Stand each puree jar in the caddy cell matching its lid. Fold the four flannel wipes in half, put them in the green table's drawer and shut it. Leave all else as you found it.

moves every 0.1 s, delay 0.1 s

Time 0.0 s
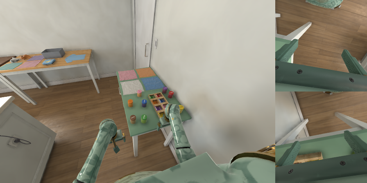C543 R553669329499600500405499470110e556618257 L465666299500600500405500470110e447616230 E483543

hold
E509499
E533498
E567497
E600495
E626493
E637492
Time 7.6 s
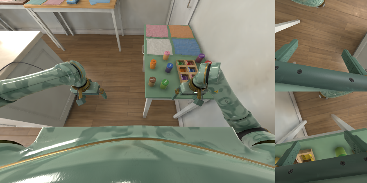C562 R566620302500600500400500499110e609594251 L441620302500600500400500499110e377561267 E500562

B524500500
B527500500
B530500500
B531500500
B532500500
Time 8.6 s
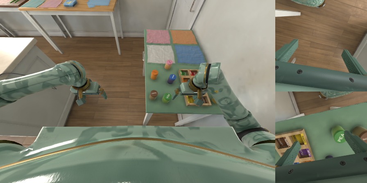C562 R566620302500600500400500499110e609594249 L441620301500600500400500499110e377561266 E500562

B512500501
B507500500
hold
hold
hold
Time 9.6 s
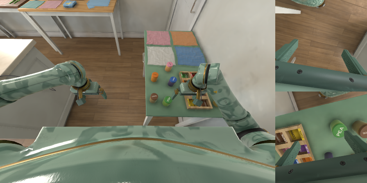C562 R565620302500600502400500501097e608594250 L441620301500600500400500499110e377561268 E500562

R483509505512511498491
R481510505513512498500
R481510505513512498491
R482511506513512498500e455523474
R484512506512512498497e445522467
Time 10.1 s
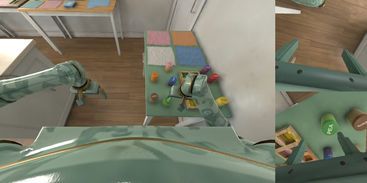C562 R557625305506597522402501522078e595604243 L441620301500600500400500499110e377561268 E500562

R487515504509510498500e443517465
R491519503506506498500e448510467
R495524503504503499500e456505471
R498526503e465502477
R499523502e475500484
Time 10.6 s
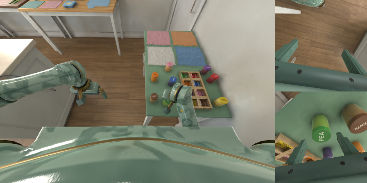C562 R552635307512594532406500534075e569611228 L441620301500600500400500499110e377561268 E500562

R500517502e483499490
R500509501e491499495
R500503500e497499498
Re500500499
hold
R500500499500500500460
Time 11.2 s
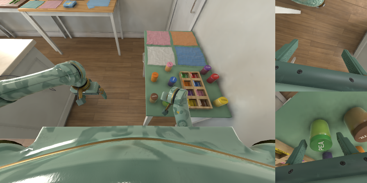C562 R551641308512594532406500534075e561611223 L441620301500600500400500499110e377561268 E500562

R500499500500500500460
R500499500500500500460
R500499500500500500490
R500500499500500500490
R500500500500500500490
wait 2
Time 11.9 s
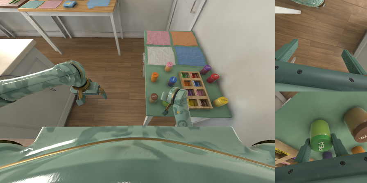C562 R551641308512594532406500534048e561611223 L441620301500600500400500499110e377561268 E500562

hold
hold
R500491500e492500501
R500482500e486500503
R500471500e491500510
R501463500e498501517
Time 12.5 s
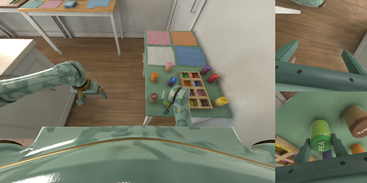C562 R551636308512594532406500534048e558611223 L441620301500600500400500499110e377561268 E500562

R504460503e497501525
R508462509
R517473522500502500500e496500537
R526484534500505500500e497497541
R532494539500506500500e495495540
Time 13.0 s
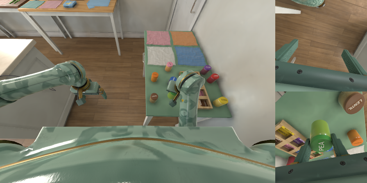C562 R557620314512594532407500536048e556611236 L441620301500600500400500499110e377561268 E500562

R533497540500506500500e496493538
R533499540501506500500e502492537
R533498540501505499500e508491537
R534498541501505499500e511489537
R534498541501506499500e511487536
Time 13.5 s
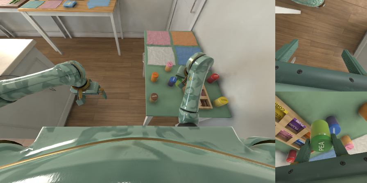C562 R573619335515594530411500545048e557608256 L441620301500600500400500499110e377561268 E500562

R534499541501506500500e511484535
R534499540501505500500e511482535
R534498540501505500500e511480535
R533500539501506499500e511478533
R528508533501505499500e508482525
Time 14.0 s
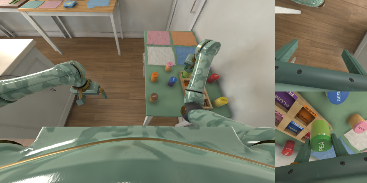C562 R590619356517594528415500553048e562599275 L441620301500600500400500499110e377561268 E500562

R520516524501503500500e505488516
R510523512e500497505
R505525505501501499500e497501498
R501523501e497503495
R500516499
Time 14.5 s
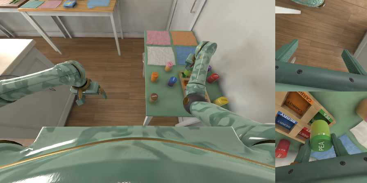C562 R597630365519594528418500557048e564594283 L441620301500600500400500499110e377561268 E500562

R500508499
hold
R500499500
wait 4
R501499499
hold
hold
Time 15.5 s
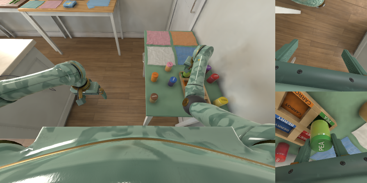C562 R597633365519594528418500557048e563594282 L441620301500600500400500499110e377561268 E500562

hold
R501500501
R501502501e495498503
R501504501e492498503
R500506500e492499502
R500508500
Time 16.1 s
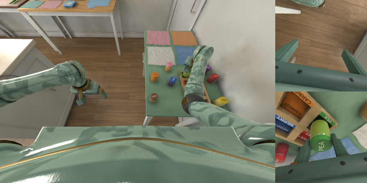C562 R598634365519594528418500557048e562594282 L441620301500600500400500499110e377561268 E500562

R500509499
R500508499
R500507499
R499505500
hold
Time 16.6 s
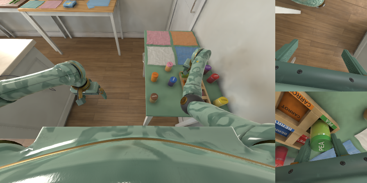C562 R598639365519594528418500557048e561594282 L441620301500600500400500499110e377561268 E500562

hold
R500500499
R500500499500500501520
hold
R500500500500500500500
hold
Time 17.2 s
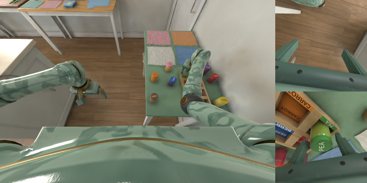C562 R598639365519594528418500557068e561594282 L441620301500600500400500499110e377561268 E500562

hold
hold
R500493499
R501485499
R502476500
R505472499
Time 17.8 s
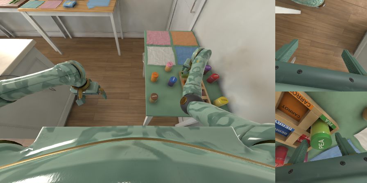C562 R598636365519594528418500557068e560594283 L441620301500600500400500499110e377561268 E500562

R520476496501503499500e511498501
R535485493503507497500e517500499
R546493490504509497500e519501497
R549497490504508497500e519501497
R551499490504508496500e520500498
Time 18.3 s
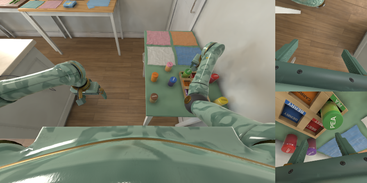C562 R610627363524592530422500563068e566593283 L441620301500600500400500499110e377561268 E500562

R550499490503509496500e514497502
R550499489503509496500e511494505
R549499489504509496500e513494504
R545504490504508497500e511493505
R538509491503507497500e508494505
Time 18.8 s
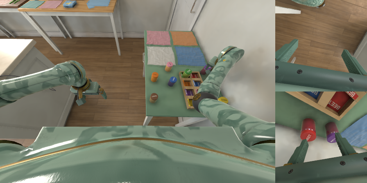C562 R636627358534589531433500574068e574591284 L441620301500600500400500499110e377561268 E500562

R523516495502504498500e502495505
R509521498e497497504
R501523500e496499502
R499523499e496499502
R499519499e497498502
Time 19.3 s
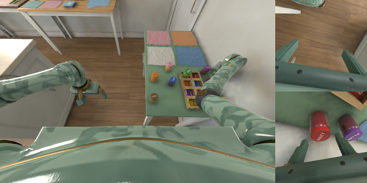C562 R647636355538587531438499578068e576589286 L441620301500600500400500499110e377561268 E500562

R499513500e497498503
R499507500
hold
hold
hold
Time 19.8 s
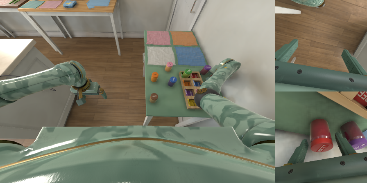C562 R647642355539587531438499578068e575588287 L441620301500600500400500499110e377561268 E500562

R500499500500500500460
R500499500500500500460
R500499500500500500460
R500499499500500500490
R500499499500500500490
R500499500500500500490
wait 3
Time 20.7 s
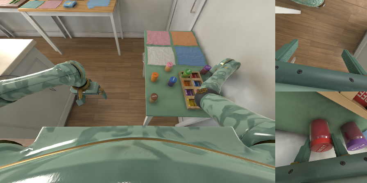C562 R647642356538587531438500578048e575588287 L441620301500600500400500499110e377561268 E500562

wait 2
R500492499
R500483499
R496473501
R490468503
R476473507500496500500
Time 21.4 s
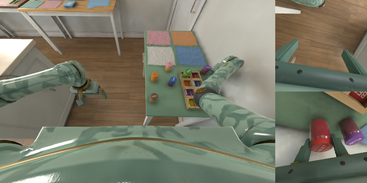C562 R646636355538587531438499578048e573588288 L441620301500600500400500499110e377561268 E500562

R461485512500492500500
R453494515500490499500e472506496
R452498515500490499500
R456503513500491500500
R463508511500492500500
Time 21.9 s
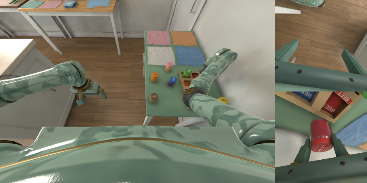C562 R628629361535587536428500570048e561589288 L441620301500600500400500499110e377561268 E500562

R478511507
R491511502
R499507499
R500503499
hold
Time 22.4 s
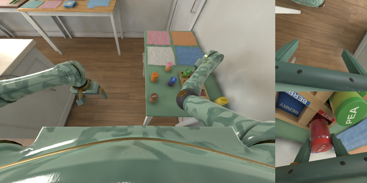C562 R617633364532587538423500564048e555590286 L441620301500600500400500499110e377561268 E500562

hold
R501500501
R501502502
R500505501
R500506500
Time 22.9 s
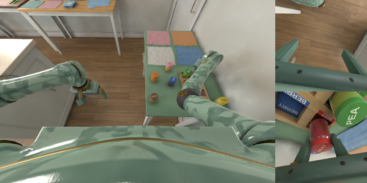C562 R617634365532587538424500564048e556590286 L441620301500600500400500499110e377561268 E500562

R500508499
R500507499
R500507499
R500507499
hold
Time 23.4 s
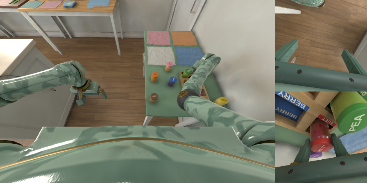C562 R617638365532587538424500564048e556591286 L441620301500600500400500499110e377561268 E500562

R500501500
hold
hold
R500500500500500500520
hold
hold
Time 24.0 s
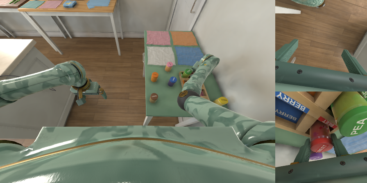C562 R617640365532587538423500564057e557591286 L441620301500600500400500499110e377561268 E500562

hold
R500499499
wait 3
Re504504497
Re508507494
Re511508492
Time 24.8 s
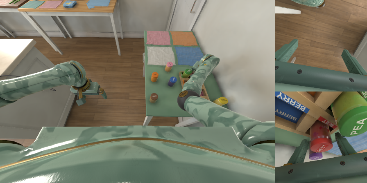C562 R617640365532587538423500564068e557591285 L441620301500600500400500499110e377561268 E500562

R500497500
R500491500
R500482500
R499474499
R493471497500499501500
